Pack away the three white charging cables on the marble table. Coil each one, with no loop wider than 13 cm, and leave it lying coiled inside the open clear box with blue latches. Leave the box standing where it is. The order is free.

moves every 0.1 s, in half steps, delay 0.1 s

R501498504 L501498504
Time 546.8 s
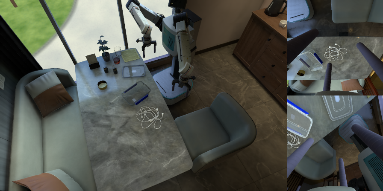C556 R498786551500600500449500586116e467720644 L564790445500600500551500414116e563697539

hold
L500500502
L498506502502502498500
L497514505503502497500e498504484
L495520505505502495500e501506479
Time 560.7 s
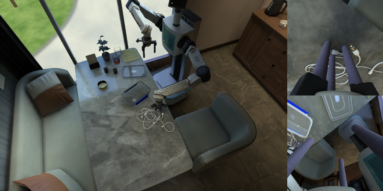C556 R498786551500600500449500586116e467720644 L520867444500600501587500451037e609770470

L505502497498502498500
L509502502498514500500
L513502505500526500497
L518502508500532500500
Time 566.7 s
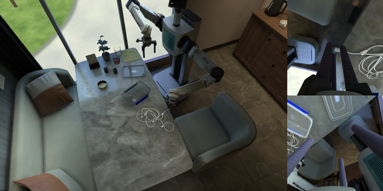C556 R498786551500600500449500586116e467720644 L551864444500600500448500415031e641786481

L505496503500468500500
L503496505500472500500
L503496503500476500500
L503498503500482500500
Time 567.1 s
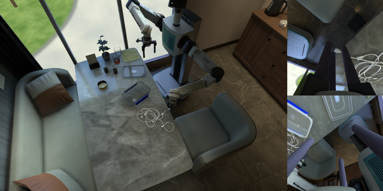C556 R498786551500600500449500586116e467720644 L552864444500600500470500405032e642787481

L503498503500488500503
L500496502500494500500
L500496502
hold
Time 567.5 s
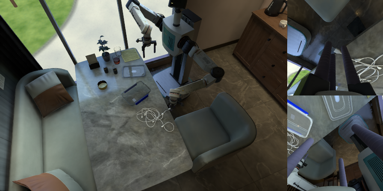C556 R498786551500600500449500586116e467720644 L552864444500600500480500402032e642787481

L500498502498500500503
hold
L501498504500500500500
hold
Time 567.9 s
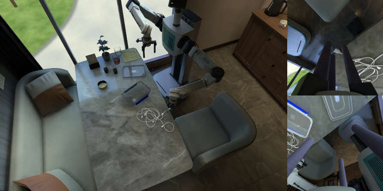C556 R498786551500600500449500586116e467720644 L552864444500600500480500402035e643787482

hold
L500504508
L497512513
L498518511
L499520506
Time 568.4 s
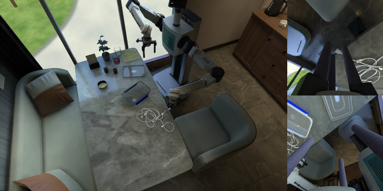C556 R498786551500600500449500586116e467720644 L552865446500600500480500402035e642787481

L501522504
L500524502
L500524502
L500524502
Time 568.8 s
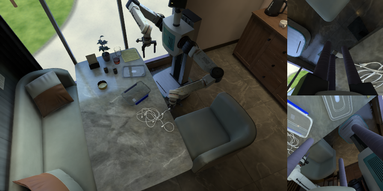C556 R498786551500600500449500586116e467720644 L552871446500600500480500402035e641787481

L500522502
L500518502500500500485
L498510502
L498502500500500500480
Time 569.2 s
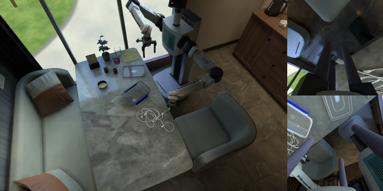C556 R498786551500600500449500586116e467720644 L551876446500600500480500402033e640786480

L498498500
L497496503
hold
L498496502498500500492
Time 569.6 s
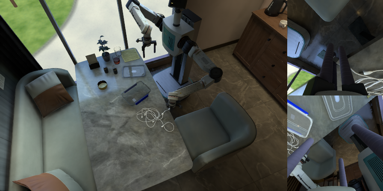C556 R498786551500600500449500586116e467720644 L551877446500600500480500402018e639785479

hold
hold
hold
L502486502500500500504
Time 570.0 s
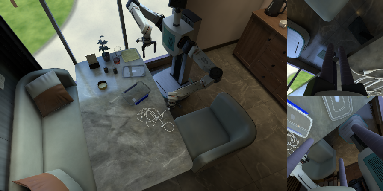C556 R498786551500600500449500586116e467720644 L551877446500600499480499402017e639785479

L502470502
L498444500500502500500
L489422496500508500500
L475412489500520500500
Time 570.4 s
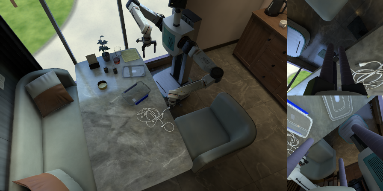C556 R498786551500600500449500586116e467720644 L550868445499600499478499402017e641786480

L459410481500530498500
L440414471500542498500
L428418465500552500500
L427422465498556500500e426452474
